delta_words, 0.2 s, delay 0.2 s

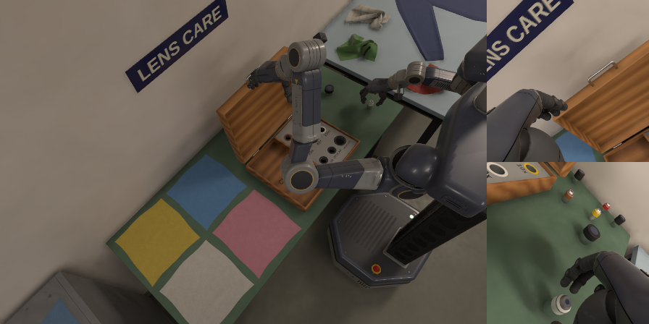R 448 1178 915, 0 100 0, -90 0 45, 44, tips 15 17 124, 24 76 125, 6 76 125, -10 40 66, -21 40 59. L 12 737 641, 0 100 0, 75 0 -66, 96, tips 15 12 123, 21 -106 124, 4 -106 125, -13 -107 122, -28 -104 102. Base. Camera 1224, -9 87 48, 99 11 0

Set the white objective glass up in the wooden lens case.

R down 3 close 1t500500500r500500500l500500500 L right 0 tipaway 0 B500500500
